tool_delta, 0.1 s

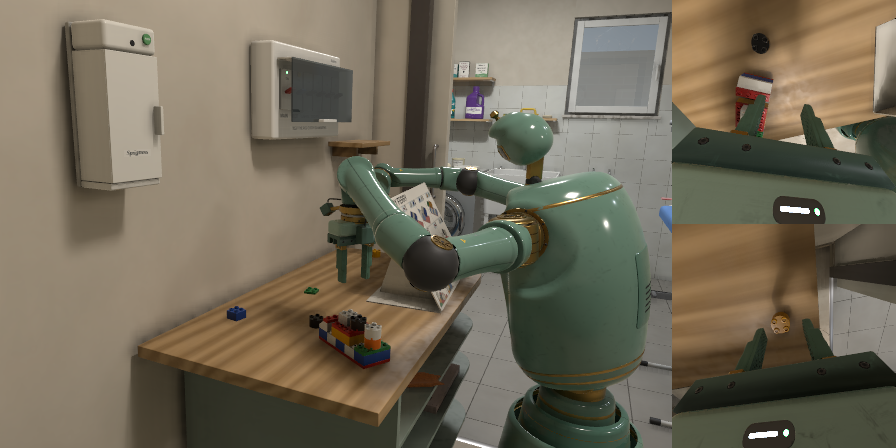R 145 394 1717, -4 100 1, 42 1 91, 50. L 46 330 1078, 0 100 -1, 84 0 55, 50. Base. Camera 1276, 0 20 98, 100 -2 0

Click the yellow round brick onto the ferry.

R496491500500495500500 L500500500
